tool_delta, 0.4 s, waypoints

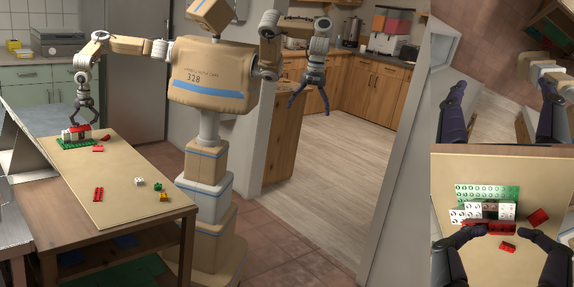R -564 735 1851, -1 100 0, 83 1 56, 48, tips 0 -33 130, 0 32 130. L 396 448 1496, 0 100 0, -93 0 36, 126, tips 0 75 146, 0 -74 147. Base. Camera 831, 3 38 92, 100 -9 0

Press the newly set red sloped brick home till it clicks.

R486524492499500499501t500500500i500501500 L500500500500500500500 B500500500
